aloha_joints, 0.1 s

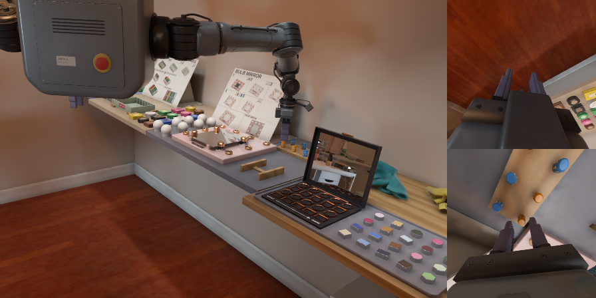R joints 96 66 -123 68 -65 13 8, 461 -602 63, 0 0 -100, -100 8 0, 34. L joints 111 43 -127 105 -65 10 -128, 480 270 141, 0 0 -100, 99 -12 0, 38. Torso joints 497. Base. Camera -1100 -422 543, 94 4 -33, 6 -100 5
[1.943, 0.747, -2.209, 1.832, -1.140, 0.166, -2.233, 0.41, 1.675, 1.155, -2.154, 1.182, -1.130, 0.222, 0.147, 0.37, 0.497, 0.000, 0.000, 0.000]

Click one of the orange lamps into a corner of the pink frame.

[1.944, 0.748, -2.209, 1.832, -1.141, 0.166, -2.233, 0.41, 1.648, 1.147, -2.152, 1.173, -1.105, 0.222, 0.155, 0.37, 0.497, 0.000, 0.000, 0.000]
